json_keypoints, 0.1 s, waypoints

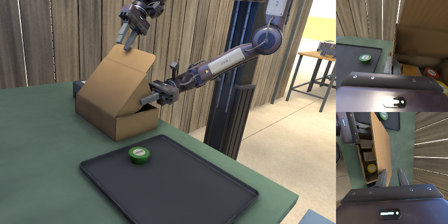R 457 -70 274, 55 24 -80, 80 14 59, 30. L 457 80 116, 97 17 -18, 17 -98 2, 2. Base. Camera 866 729 408, -58 -72 -39, -80 58 11
{"right": {"points": [391.5, -98.6, 370.7, 437.3, -73.7, 259.8, 477.1, -66.6, 289.1]}, "left": {"points": [340.5, 60.3, 137.7, 458.8, 69.2, 116.7, 455.0, 91.0, 116.2]}, "base": [0.0, 0.0, 0.000]}

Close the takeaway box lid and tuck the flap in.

{"right": {"points": [383.1, -102.8, 362.9, 424.2, -76.5, 248.8, 474.7, -70.2, 285.8]}, "left": {"points": [341.4, 59.3, 138.9, 459.3, 69.7, 116.4, 455.7, 89.4, 116.0]}, "base": [0.0, 0.1, 0.000]}
